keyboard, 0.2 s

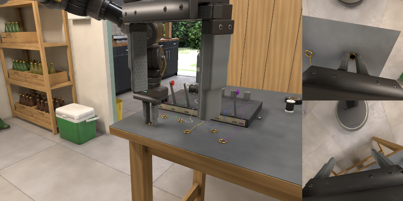R 17 68 246, 0 100 0, -56 0 83, 110. L -6 297 707, 0 100 0, -77 0 64, 21. Base. Camera 1159, 0 30 95, 100 2 0

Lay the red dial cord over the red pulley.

L> d1 r22 w2 x6
